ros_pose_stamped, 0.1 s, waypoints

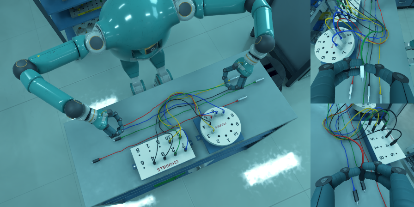R 512 -255 114, 35 57 -74, 93 -27 23, 5, tips 0 -12 129, 12 8 130, -12 11 131. L 521 253 139, 16 -61 -78, -99 -8 -14, 5, tips 0 12 130, 12 -8 130, -12 -11 131. Base. Camera 863 -158 1121, -37 8 -93, 37 93 -7
right_pose: {position: {x: 0.5115, y: -0.2549, z: 0.1138}, orientation: {x: -0.722, y: -0.591, z: -0.341, w: 0.116}}
right_gripper: {position: 0.0051}
right_thumb: {thumb_x: 0.0000, thumb_y: -0.0124, thumb_z: 0.1292}
right_index: {index_x: 0.0115, index_y: 0.0084, index_z: 0.1297}
right_middle: {middle_x: -0.0115, middle_y: 0.0112, middle_z: 0.1310}
left_pose: {position: {x: 0.5215, y: 0.2528, z: 0.1394}, orientation: {x: 0.676, y: -0.656, z: 0.285, w: 0.175}}
left_gripper: {position: 0.0048}
left_thumb: {thumb_x: 0.0000, thumb_y: 0.0124, thumb_z: 0.1295}
left_index: {index_x: 0.0115, index_y: -0.0078, index_z: 0.1301}
left_middle: {middle_x: -0.0115, middle_y: -0.0111, middle_z: 0.1312}
base: {forward: 0.0000, left: 0.0000, turn_left: 0.000}

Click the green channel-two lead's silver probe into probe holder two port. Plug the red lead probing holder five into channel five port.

right_pose: {position: {x: 0.5302, y: -0.2386, z: 0.1257}, orientation: {x: -0.713, y: -0.556, z: -0.398, w: 0.157}}
right_gripper: {position: 0.0000}
right_thumb: {thumb_x: 0.0000, thumb_y: -0.0051, thumb_z: 0.1249}
right_index: {index_x: 0.0115, index_y: 0.0030, index_z: 0.1268}
right_middle: {middle_x: -0.0115, middle_y: 0.0038, middle_z: 0.1273}
left_pose: {position: {x: 0.5513, y: 0.2377, z: 0.1577}, orientation: {x: 0.658, y: -0.637, z: 0.335, w: 0.223}}
left_gripper: {position: 0.0000}
left_thumb: {thumb_x: 0.0000, thumb_y: 0.0045, thumb_z: 0.1245}
left_index: {index_x: 0.0115, index_y: -0.0020, index_z: 0.1271}
left_middle: {middle_x: -0.0115, middle_y: -0.0030, middle_z: 0.1269}
base: {forward: 0.0002, left: 0.0000, turn_left: 0.000}
